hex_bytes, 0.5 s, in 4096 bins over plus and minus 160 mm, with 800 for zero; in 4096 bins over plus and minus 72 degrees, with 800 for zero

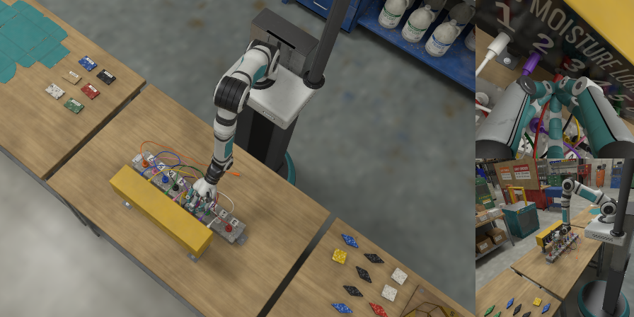R -81 1802 611, -45 69 -57, -62 23 75, 6, tips 0 -10 145, 10 -3 145, 6 8 145, -6 11 146, -11 -5 146. Base. Camera 1965, 5 90 42, 100 -6 0

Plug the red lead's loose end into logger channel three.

85D7DF858800800800FFF8007E381282D7E881D82181E8127E581B8187D67F7819800800800
